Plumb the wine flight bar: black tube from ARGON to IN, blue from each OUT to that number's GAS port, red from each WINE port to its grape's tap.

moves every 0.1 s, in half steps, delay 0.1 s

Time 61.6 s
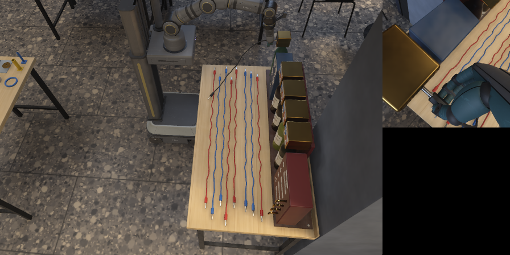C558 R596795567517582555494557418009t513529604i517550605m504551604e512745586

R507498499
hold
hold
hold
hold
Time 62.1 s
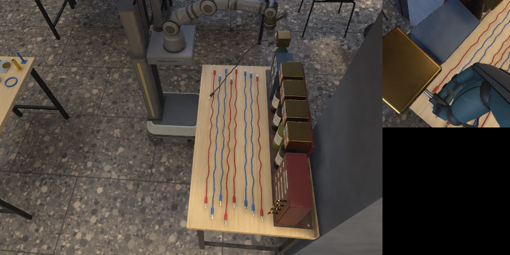C558 R597795567517582555494557418009t512529603i517550605m504551604e513746586

hold
R501500502
R497500500
R488500502
R479500502502502499500
R466500503502504499500
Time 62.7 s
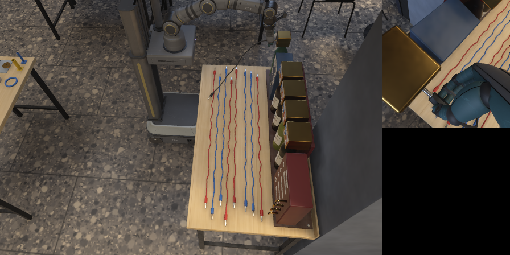C558 R595795568517581555494557418010t513529604i517550605m504551604e511743586

R459498504502506499500
R459498504500506500500
R463500503500506500500
R473500502500506500500
R480500501
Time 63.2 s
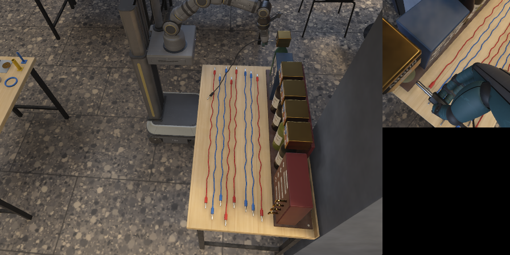C558 R588795568521581555491557419009t514529604i517550605m504551604e504735588

hold
hold
hold
R499500498
hold
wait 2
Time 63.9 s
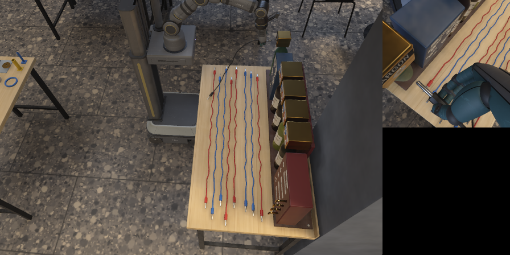C558 R587795568521581555490557419009t514529604i517550605m504551604e503734589

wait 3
R504498499500498500500
R512498498501496502500
R521498498500492503500
R529498497500490503500
R531498497500490503500
R531498497
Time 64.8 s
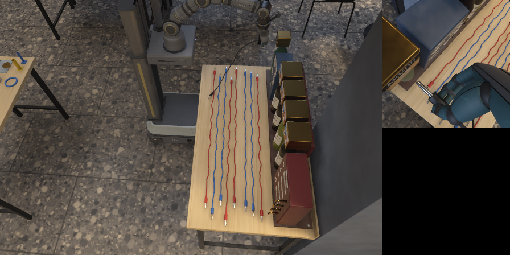C558 R590795568517581555493557418009t514529604i517550605m504551604e507738588

R529500497500496500500
R523500496t502517493i500490496m500495497
R516500497
R512498498
hold
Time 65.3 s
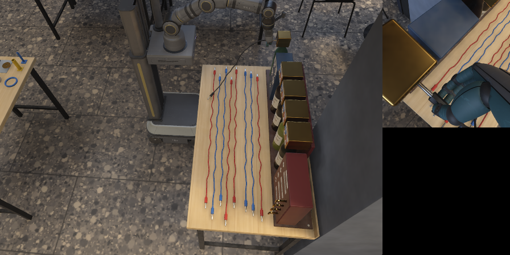C558 R595795568516582556495557418009t514529603i518551605m504551604e511743586

hold
hold
hold
hold
hold
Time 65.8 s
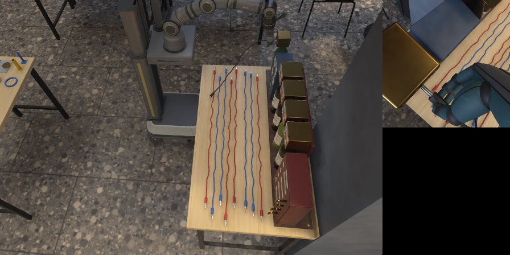C558 R595795568516581556495557418009t514529603i518551605m504551604e511744586

R502500499
R503500497500502497500
R506500498500504494500
R509500498501506492500
R513500500499506490500
R516500500499506490500
R516500500498506491500
